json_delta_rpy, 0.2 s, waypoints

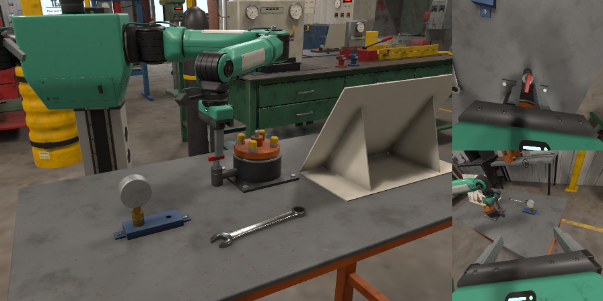R 445 -82 336, 47 70 -53, 82 -58 -4, 110. L 496 425 99, 0 -1 -100, -94 -35 1, 26. Base. Camera 1394 374 426, -94 8 -35, 9 100 -2

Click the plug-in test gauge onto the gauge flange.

{"right": {"position": {"x": -0.2, "y": -0.2, "z": 0.1}, "rotation": {"roll": -0.1, "pitch": 0.0, "yaw": 0.0}}, "left": {"position": {"x": 13.6, "y": -11.0, "z": 24.0}, "rotation": {"roll": -3.7, "pitch": -1.7, "yaw": 0.1}}}
